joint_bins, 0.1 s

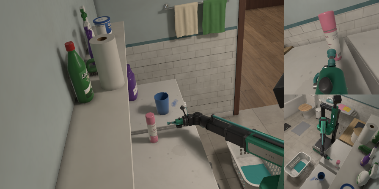R joints -34 82 105 116 96 -57 80, 624 582 974, -1 100 0, 100 1 0, 40. Torso joints 571. Camera -701 678 2101, 83 2 -55, -8 -99 -15

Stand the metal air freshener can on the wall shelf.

127 127 129 129 129 129 126 255 128
